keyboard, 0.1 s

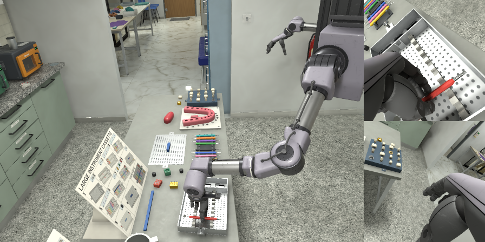R 594 614 1902, 0 100 0, -81 0 58, 96, tips 15 -12 123, 26 105 124, 5 106 125, -16 106 122, -40 102 103. L 15 912 801, -6 96 -28, -18 -28 -94, 15, tips 15 -32 125, 22 -62 125, 5 -62 125, -11 -40 66, -27 -38 59. Base. Camera 946, -4 50 87, 100 8 0

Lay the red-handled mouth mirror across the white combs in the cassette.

L> d1 f1 k4 j1
